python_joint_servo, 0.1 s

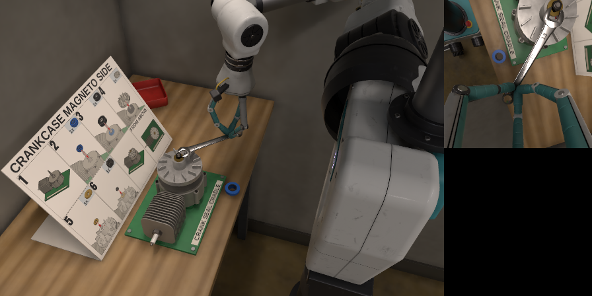R joints -40 87 34 137 -102 84 -91, 294 -326 163, 9 -2 -100, 71 -70 8, 1, tips 0 -12 197, 2 2 198, -4 2 198. Torso joints 434. Base. Camera 81 346 815, 23 -67 -71, -94 -33 0
arm.servo_j([-0.706, 1.515, 0.590, 2.384, -1.772, 1.469, -1.581])
arm.gripper.move(0.001)
arm.move_thumb(0.000, -0.012, 0.197)
arm.move_index(0.002, 0.002, 0.198)
arm.move_middle(-0.004, 0.002, 0.198)
torso.move(0.434)
base.move(0.000, 0.000, 0.000)

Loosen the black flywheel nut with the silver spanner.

arm.servo_j([-0.705, 1.543, 0.581, 2.316, -1.683, 1.457, -1.627])
arm.gripper.move(0.059)
arm.move_thumb(0.000, 0.019, 0.183)
arm.move_index(-0.039, -0.022, 0.171)
arm.move_middle(0.038, -0.022, 0.170)
